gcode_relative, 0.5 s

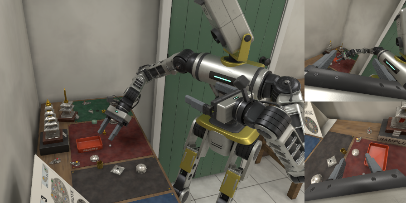R 434 -337 94, 74 0 -67, 0 -100 0, 60. L 420 88 441, -25 -97 -7, -96 24 12, 110. Base. Camera 1032 393 750, -69 -56 -46, -65 76 6

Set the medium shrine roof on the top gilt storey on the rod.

T1 G91 G1 X18.8 Y98.0 Z-13.6 A0.2 B-0.8 C14.9 S60.2
